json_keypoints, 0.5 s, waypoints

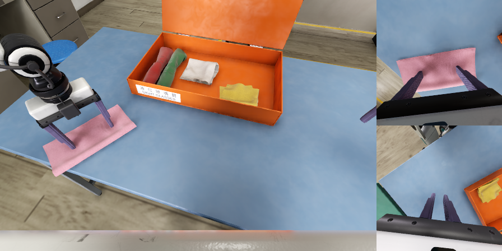R 335 -359 196, 0 0 -100, 84 55 0, 27. L 427 292 14, 0 0 -100, 64 -77 0, 109. Base. Head 0 55. Camera 142 -1 460, 57 0 -82, 0 -100 0
{"right": {"points": [334.4, -359.1, 316.4, 315.0, -371.6, 196.4, 354.1, -345.8, 196.5]}, "left": {"points": [427.2, 292.0, 134.2, 468.7, 243.0, 14.1, 386.1, 341.8, 14.3]}, "base": [0.0, 0.0, 0.000], "head": [-0.001, 0.959]}

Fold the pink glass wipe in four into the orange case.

{"right": {"points": [335.2, -358.3, 316.6, 315.1, -370.9, 196.7, 354.5, -345.6, 196.6]}, "left": {"points": [424.7, 332.1, 132.1, 473.3, 290.5, 11.9, 377.0, 375.9, 12.3]}}
